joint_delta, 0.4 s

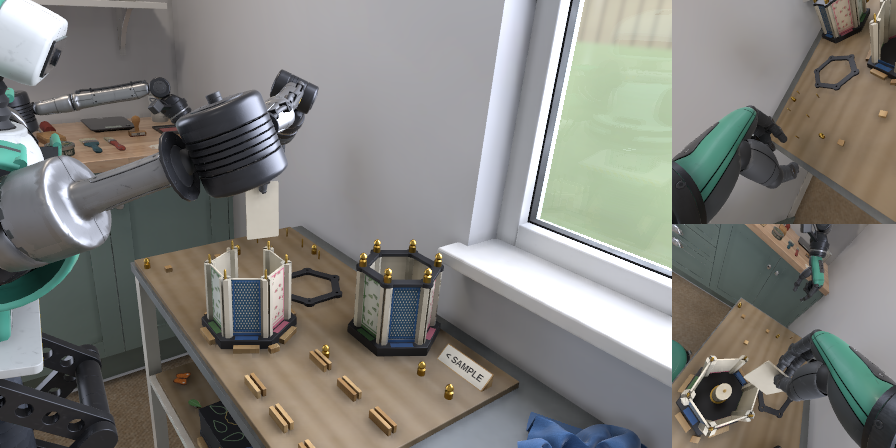R joints 123 29 -103 91 135 -57 -38, 474 37 313, 0 3 -100, 0 100 3, 0, tips 16 41 124, 21 55 124, 4 53 124, -10 41 66, -21 39 60. L joints 133 94 -116 103 102 -64 -21, 471 422 238, -1 0 -100, -88 48 1, 20, tips 15 -22 124, 15 -72 125, 6 -43 74, -9 -40 66, -22 -39 59. Torso joints 231. Base. Camera 119 -873 637, 46 80 -38, 87 -48 4

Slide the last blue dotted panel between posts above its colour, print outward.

R578447422566424653757500t501508497i500494498m500496498r500500500l500500499 L499498498499500502500499t500499500i500500500m500500500r500500500l500500500 B500500500
